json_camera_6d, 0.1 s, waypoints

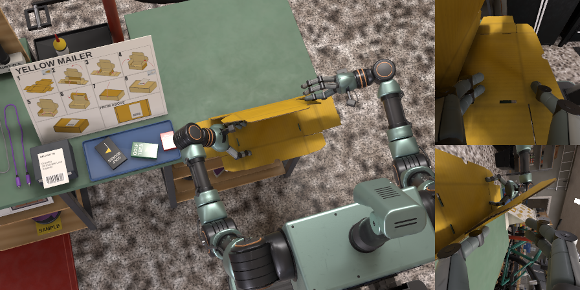R 284 -161 1755, -95 26 16, -23 -27 -93, 60, tips 0 -39 146, 12 38 147, -12 38 147. L 87 -20 1839, 75 2 66, 22 94 -27, 79, tips 0 49 146, 12 -47 146, -12 -47 146. Base. Camera 2583, 4 -34 -94
{"right": {"position": [0.284, -0.161, 1.755], "rotation": [0.203, 0.925, -0.320, -0.233, -0.272, -0.934], "gripper": 0.060, "thumb": [0.000, -0.039, 0.146], "index": [0.012, 0.038, 0.147], "middle": [-0.012, 0.038, 0.147]}, "left": {"position": [0.087, -0.020, 1.839], "rotation": [0.629, -0.342, -0.698, 0.215, 0.940, -0.266], "gripper": 0.079, "thumb": [0.000, 0.049, 0.146], "index": [0.012, -0.047, 0.146], "middle": [-0.012, -0.047, 0.146]}, "base": [0.000, 0.000, 0.000]}

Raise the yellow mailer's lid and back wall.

{"right": {"position": [0.283, -0.175, 1.755], "rotation": [0.203, 0.925, -0.323, -0.234, -0.274, -0.933], "gripper": 0.060, "thumb": [0.000, -0.039, 0.145], "index": [0.012, 0.038, 0.147], "middle": [-0.012, 0.037, 0.147]}, "left": {"position": [0.086, -0.016, 1.847], "rotation": [0.628, -0.370, -0.685, 0.220, 0.928, -0.301], "gripper": 0.083, "thumb": [0.000, 0.049, 0.146], "index": [0.012, -0.047, 0.147], "middle": [-0.012, -0.053, 0.147]}, "base": [0.000, 0.000, 0.000]}
